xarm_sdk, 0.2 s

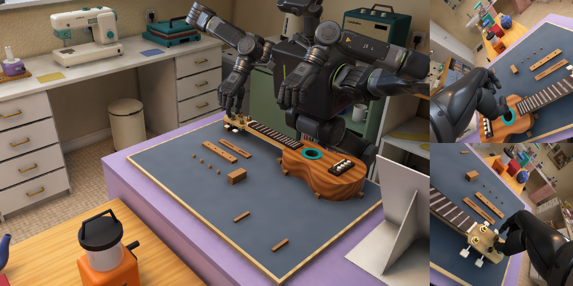R 429 -15 98, 0 -1 -100, 99 13 0, 11, tips 15 28 125, 16 65 125, 6 43 74, -10 40 66, -22 39 59. L 434 236 203, 0 -1 -100, -100 0 0, 10, tips 17 -29 106, 17 -65 108, 6 -43 74, -10 -40 66, -21 -39 59. Base. Camera 1245 870 686, -55 -66 -51, -77 64 -1
right.set_servo_cartesian([428.7, -15.1, 97.7, -179.8, 0.3, 97.4])
right.set_gripper_position(96)
right.move_thumb(15.4, 28.3, 124.7)
right.move_index(15.6, 64.8, 125.4)
right.move_middle(6.4, 43.5, 74.1)
right.move_ring(-9.8, 40.2, 66.2)
right.move_little(-21.6, 39.4, 59.3)
left.set_servo_cartesian([433.6, 235.6, 203.1, -179.8, -0.3, -89.9])
left.set_gripper_position(89)
left.move_thumb(17.3, -28.9, 106.3)
left.move_index(17.5, -64.6, 108.0)
left.move_middle(6.3, -43.4, 74.2)
left.move_ring(-9.9, -40.2, 66.0)
left.move_little(-21.1, -38.8, 59.5)
base.move(0.0, 0.0, 0.0)

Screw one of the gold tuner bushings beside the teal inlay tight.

right.set_servo_cartesian([429.1, -15.4, 92.7, -180.3, 0.1, 121.4])
right.set_gripper_position(93)
right.move_thumb(15.3, 28.4, 124.7)
right.move_index(15.5, 64.6, 125.4)
right.move_middle(6.4, 43.5, 74.3)
right.move_ring(-9.8, 40.0, 65.6)
right.move_little(-21.3, 39.3, 58.7)
left.set_servo_cartesian([433.8, 235.3, 203.0, -179.8, -0.3, -89.9])
left.move_thumb(17.3, -29.0, 106.3)
left.move_index(17.2, -65.1, 107.8)
left.move_middle(6.3, -43.6, 74.5)
left.move_ring(-9.9, -40.2, 66.2)
left.move_little(-21.6, -38.8, 59.5)
base.move(0.1, 0.0, 0.0)
